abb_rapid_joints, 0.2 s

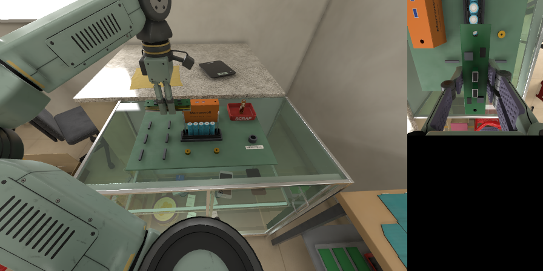R joints -72 116 66 103 58 105 49, 630 88 161, 0 1 -100, -100 0 0, 33. Torso joints 572. Base. Head -3 47. Camera 236 -4 434, 69 -3 -73, -5 -100 0
MoveAbsJ [-72.1,116.4,65.5,103.3,57.8,105.3,48.8], vmax, fine, tool0;
g_MoveTo 33.1;
Set_torso [571.7];
Set_base [0.0,0.0,0.0];
Set_head [-2.6,46.6];

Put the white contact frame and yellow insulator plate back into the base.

MoveAbsJ [-66.2,117.1,65.3,104.3,56.6,104.5,41.7], vmax, fine, tool0;
g_MoveTo 28.3;
Set_torso [570.8];
Set_head [-2.6,46.5];
